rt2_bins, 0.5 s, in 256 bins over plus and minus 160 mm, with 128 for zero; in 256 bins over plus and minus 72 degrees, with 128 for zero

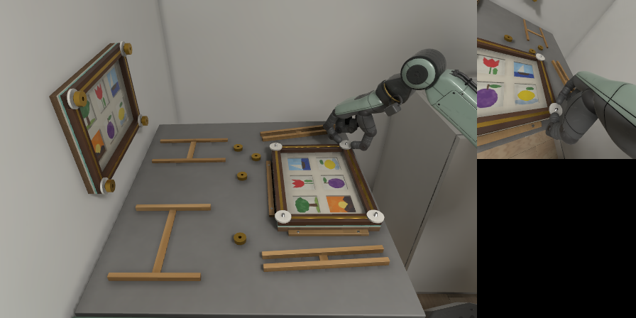R 567 79 812, 1 1 -100, 99 12 2, 13, tips 23 33 129, 24 77 131, 8 54 75, -13 52 67. Base. Camera 186 765 1306, 63 -52 -58, -66 -75 -4

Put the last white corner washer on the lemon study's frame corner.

0 128 128 127 128 128 128 255 127 127 129 128 130 129 128 128 128 128 128 128 128 128 128
